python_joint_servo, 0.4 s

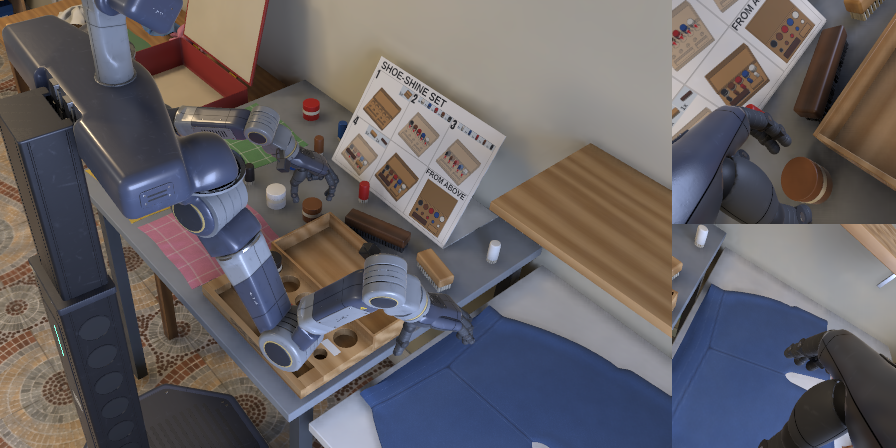R joints 66 37 1 105 33 -115 -35, 329 -521 223, 0 0 -100, 98 -17 0, 96, tips 15 -12 123, 21 106 124, 4 106 125, -13 107 122, -28 104 102. L joints 41 40 -86 103 21 -71 35, 472 52 73, 0 -1 -100, -93 36 0, 62, tips 15 -8 125, 24 -85 125, 6 -86 125, -10 -40 66, -22 -39 60. Torso joints 664. Base. Camera -339 -1125 1290, 44 59 -67, 82 -57 4
right.servo_j([1.151, 0.645, 0.012, 1.832, 0.583, -2.015, -0.607])
right.gripper.move(0.096)
right.move_thumb(0.015, -0.012, 0.123)
right.move_index(0.021, 0.106, 0.124)
right.move_middle(0.004, 0.106, 0.125)
right.move_ring(-0.013, 0.107, 0.122)
right.move_little(-0.028, 0.104, 0.102)
left.servo_j([0.723, 0.699, -1.510, 1.792, 0.365, -1.232, 0.606])
left.gripper.move(0.062)
left.move_thumb(0.015, -0.008, 0.125)
left.move_index(0.024, -0.085, 0.125)
left.move_middle(0.006, -0.086, 0.125)
left.move_ring(-0.010, -0.040, 0.066)
left.move_little(-0.022, -0.039, 0.060)
torso.move(0.664)
base.move(0.000, 0.000, 0.000)

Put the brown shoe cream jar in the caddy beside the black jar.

left.servo_j([0.735, 0.675, -1.530, 1.765, 0.342, -1.197, 0.598])
left.move_thumb(0.015, -0.009, 0.125)
left.move_middle(0.006, -0.085, 0.125)
left.move_ring(-0.010, -0.040, 0.065)
left.move_little(-0.021, -0.039, 0.060)
